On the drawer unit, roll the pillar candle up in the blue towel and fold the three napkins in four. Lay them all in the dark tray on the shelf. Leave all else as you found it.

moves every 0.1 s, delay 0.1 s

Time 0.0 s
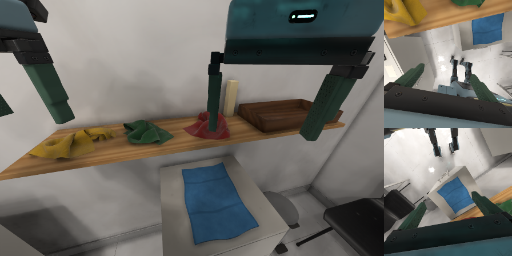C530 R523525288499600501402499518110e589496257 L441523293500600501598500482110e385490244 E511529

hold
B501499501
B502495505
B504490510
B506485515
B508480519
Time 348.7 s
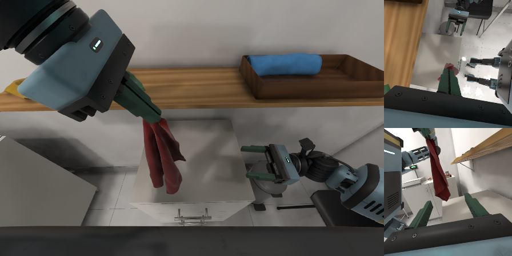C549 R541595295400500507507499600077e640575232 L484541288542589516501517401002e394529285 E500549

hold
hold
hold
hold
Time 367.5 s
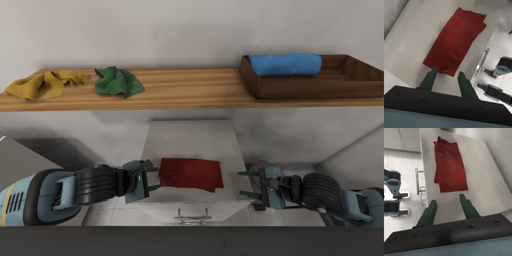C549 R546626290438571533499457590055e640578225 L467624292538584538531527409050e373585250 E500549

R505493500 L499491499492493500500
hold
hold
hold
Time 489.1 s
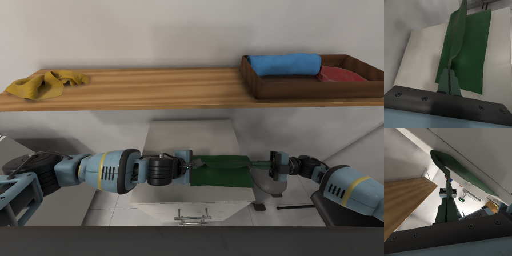C549 R562629307400506505501575434002e633585242 L506632310553572546501553415002e401585279 E500549

hold
hold
hold
hold
hold
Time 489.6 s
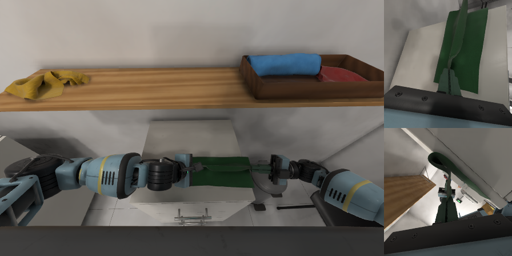C549 R562631305400505505501579438002e633586240 L506633308553572546501553415002e401586278 E500549

R501505495505500500500 L500505496
R501511491510500500500 L500509492501500500500
R500514489512500500500 L500510490502500500500
R500513489512501500500 L499509490503500500500
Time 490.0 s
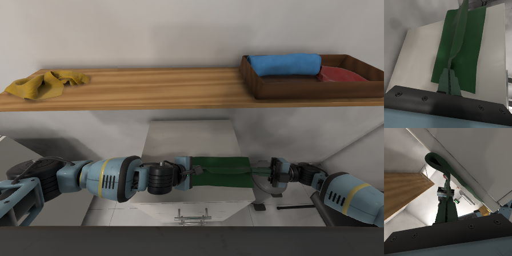C549 R562635302400505506501585448002e632588238 L507636306553571547501555416002e401589276 E500549

R500511490510501500500 L499508491
R500510492509500500500 L500507492501500501500
R501509493510500500500 L500507494501500501500
R501508493509500500500 L500506495501500500500e500504497
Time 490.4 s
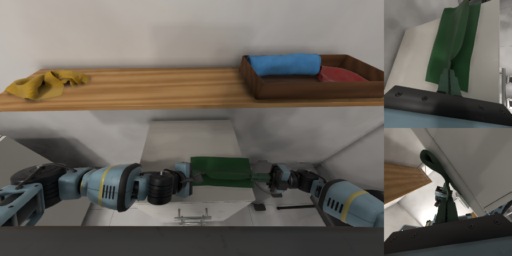C549 R562639298400504507501592460002e632590236 L507639303552570548500556417002e401592274 E500549

R500505495505500500500 L500504497e500501498
hold
hold
hold
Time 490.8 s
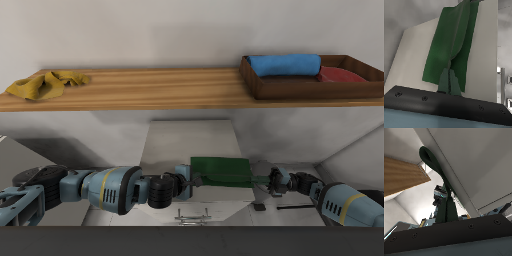C549 R562641297400503507501594466002e631591235 L507641302553570549501557418002e401593274 E500549

hold
R501498497502500500500 L499497496
R501497494504500500500 L499496493
R500499494505500500500 L500499494
R500502496505500500500 L500501496
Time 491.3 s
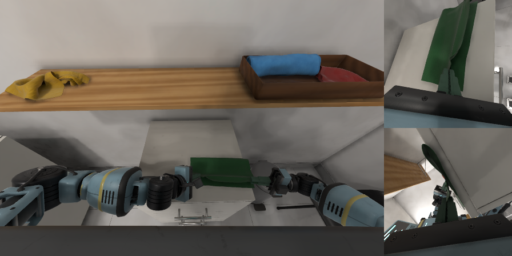C549 R562640295400503507501595469002e632591233 L506640300553570549501557418002e401593273 E500549

R500503498505500500500 L500502497
R501503498504500500500 L500502498
L500502498
R500501499501500500500
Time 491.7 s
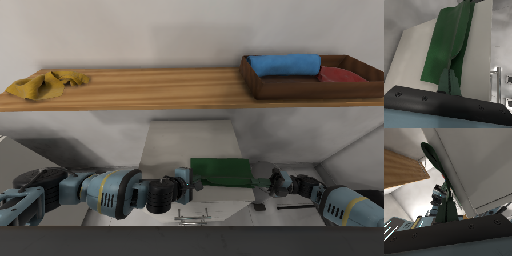C549 R562641294400502507501597475002e631591233 L507640299553570549501557418002e401594273 E500549

hold
hold
hold
R501498501500500500510 L499498501501500500516
R501496501500500500522 L499497501501500500534
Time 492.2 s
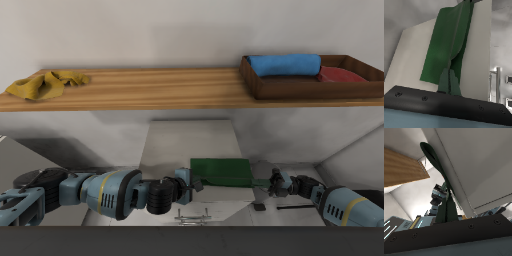C549 R562641294400502507501597476002e631592233 L507641298553570549501557418002e401594272 E500549

R501495501 L499497501
R500495501 L500497501
hold
hold
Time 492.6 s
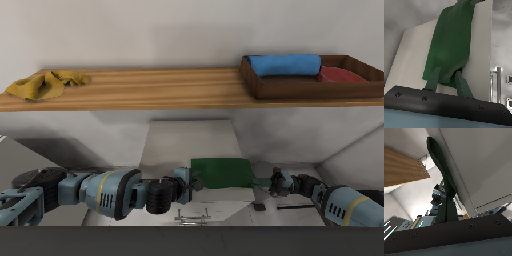C549 R562640295400502507501597476002e632590233 L506640299553569549501558418036e401594273 E500549

hold
R500500500
hold
L500499500
hold
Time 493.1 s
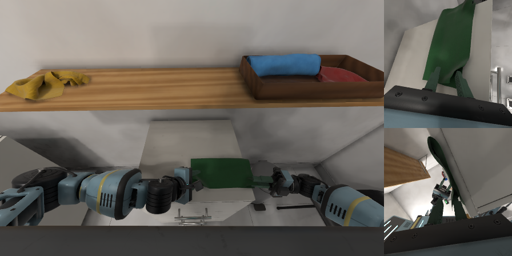C549 R562639295400502507501597476024e632590233 L506639299553569549501558418036e401594273 E500549

hold
hold
R505501500501501500503 L499502499496499502494
R509502500502501500504 L499504499493498503500
R511503500502501500500 L499504499492497504494
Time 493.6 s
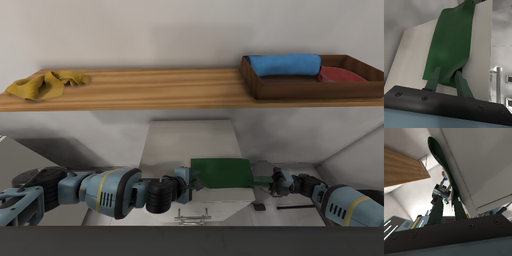C549 R563639295400502507500597476027e632590233 L506639299552571548500556417032e401593273 E500549

R512503501503502500508 L499504499492497504500
R515502501504502500500 L499504500492498504494
R518501502504502500508 L500504500493499503500
R518501503504502500500 L500504500493499503494
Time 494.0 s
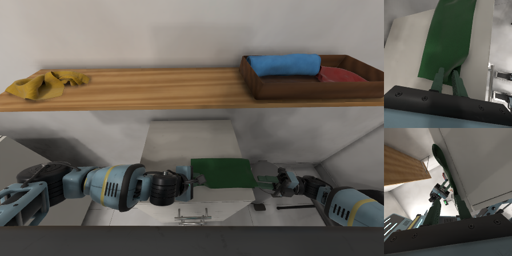C549 R568641295400502509500598481036e633590232 L506641298546579541501545411020e404592276 E500549

R517502503505502499504 L500503500493498503500
R511503506505500495500 L500502500496499502495
R505504510506498490504 Le502497504
R502504513506497488500 L500500499500500500497
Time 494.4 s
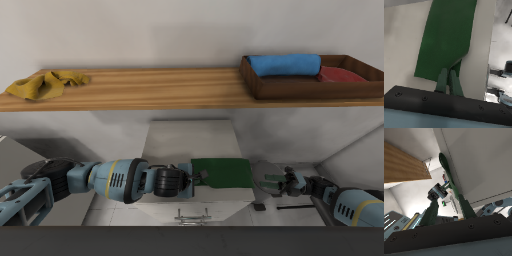C549 R575641297401504511503599488048e633589232 L506643298542584535501538407008e406590278 E500549

R501504513506497489503
R501504513506497489500 L500500500500500500497
R501505512505497489500
R501502507503499493500
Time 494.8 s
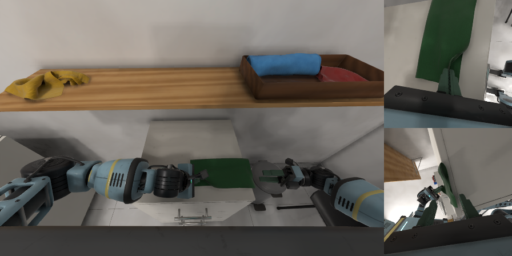C549 R576643302402520508520598498055e633587235 L506642298542584534501538407002e406589279 E500549

L500500500500500500504
R500500500
hold
hold
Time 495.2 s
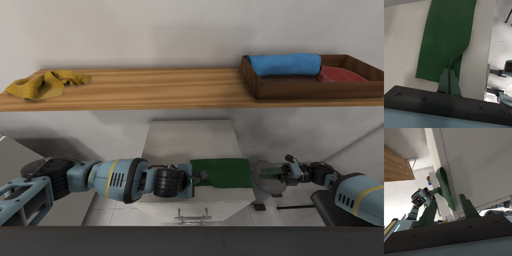C549 R576643304404526508526597500055e634586236 L506642298542584534501538407002e406589279 E500549

hold
L501496501496499503500
L501493502491499505500
L502491503489499506500
L501491502489499507500
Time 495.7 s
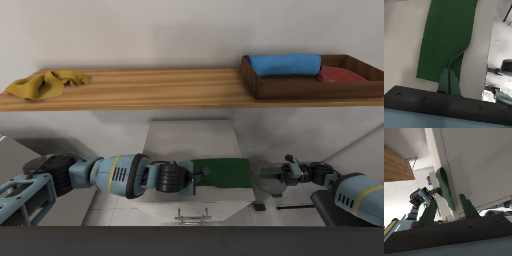C549 R576643304404526508526597500055e634586236 L506641299539587529501532405002e408587281 E500549

L501491501490499507500
L502491501490498506500
L502491502490498506500
L501492502490499506500
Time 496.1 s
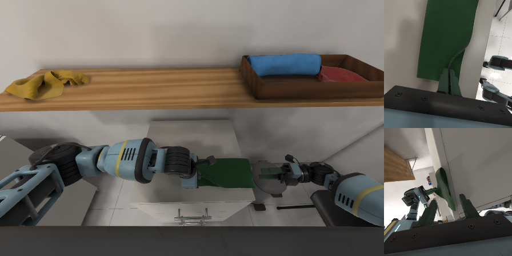C549 R576643304404526508526597500055e634586236 L507636299529595514501515401002e415582287 E500549

L501494501494499504500
hold
L500500500500500500500
hold
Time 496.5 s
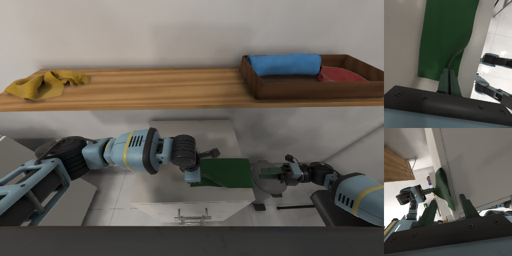C549 R576644304404526508526597500055e634586236 L507634300524597507501507400002e417580289 E500549

L499501500
L497503499505501497500
L496504498510501495500
L495505497512501494500
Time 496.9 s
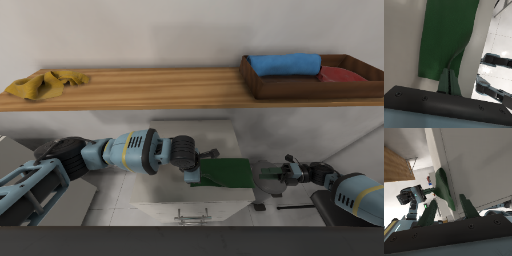C549 R576644304404525508526597500055e634586236 L506635299527596512501512401002e414581287 E500549

L495505497512501494500
L496505496512501494500
L496504496512501494500
L496505497512502495500
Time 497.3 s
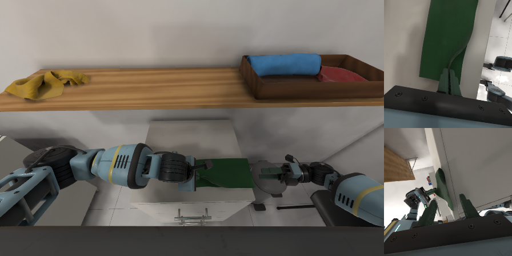C549 R576643304404526508526597500055e634586236 L505637298535589528501530405002e407586282 E500549

L496505498512502495500e488507489
L497506498512502495500
L497505497512502496500
L497506497512502496500
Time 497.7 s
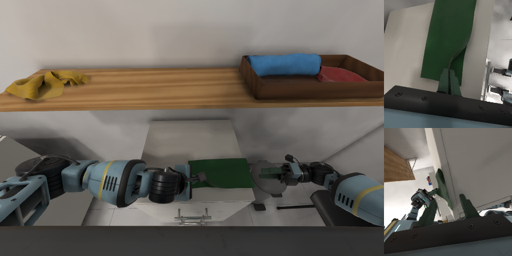C549 R576644304404526508526597500055e634586237 L503640297542580542501546411002e403590277 E500549

L497504497511502496514
L498502498507501498500
L499499499502500499529
L500497500500500500500
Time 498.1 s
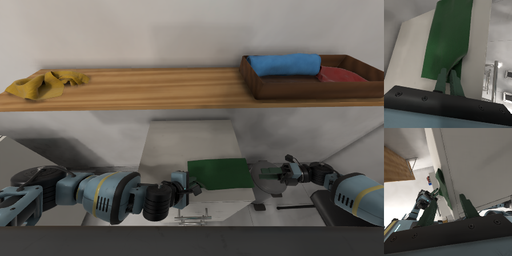C549 R576644304404526508526597500055e634586237 L502641296546572551501557418016e400593273 E500549

L499497500
hold
hold
L500500500
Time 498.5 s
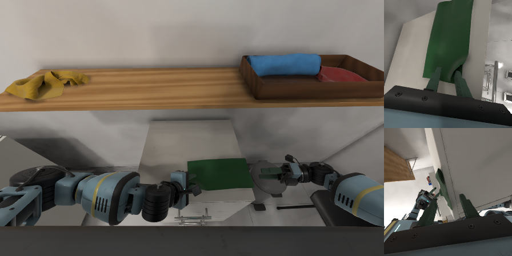C549 R576644304404526508526597500055e634586237 L502640296546572551501557418033e400592273 E500549

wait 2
L496495497499501499500
L492491494497501498500
L490489493496501498500
L489489494496501498500
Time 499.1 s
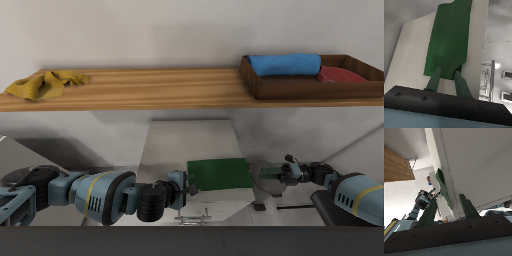C549 R576644304404526508526597500055e634586237 L500638294548573549501555416033e397591273 E500549

L481488500493502497500
L472488506490502496500e466468494
L467488508489502496500e463462491
L467488508488502496500
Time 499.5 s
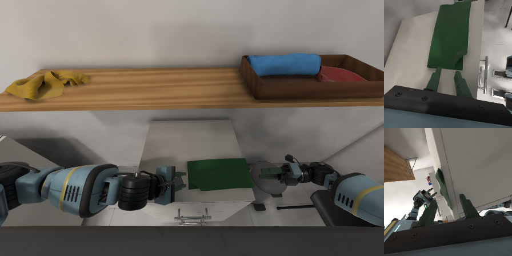C549 R576644304404526508526597500055e634586236 L488632295553576537501543410033e383578269 E500549

L468487508488502496500
L468486508488502496500
L467486509489502495500
L470488508489501495500
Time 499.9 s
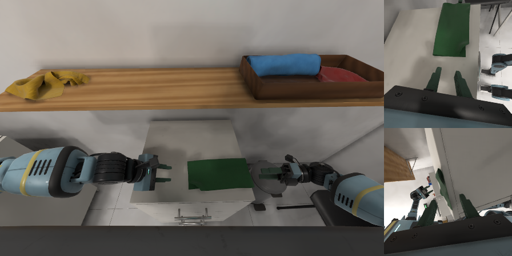C549 R576644304404525508526597500055e634586237 L474626298559577522501527404033e371563262 E500549

L482492505
hold
L500500500
L500501500499500500500
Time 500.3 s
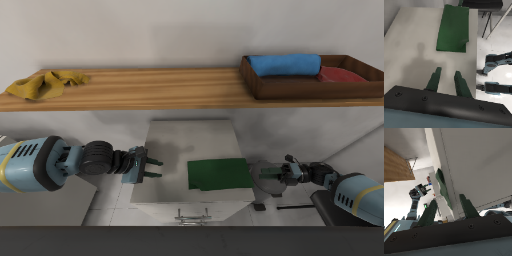C549 R576644304404526508526597500055e634586237 L469624299561577518501521402033e368559260 E500549

hold
hold
hold
hold
L511503498500505505500
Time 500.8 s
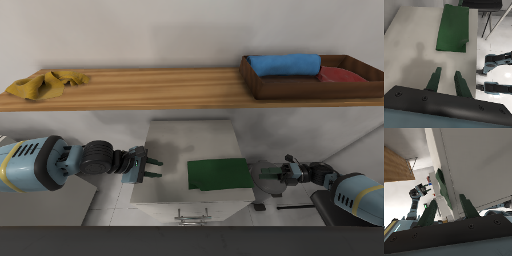C549 R576644304404526508526597500055e634586237 L469624299561577517501521402033e368559260 E500549

L521507495499510509503
L526508495498511511500
L526509496498511511500e533498537
L526509495499511511500
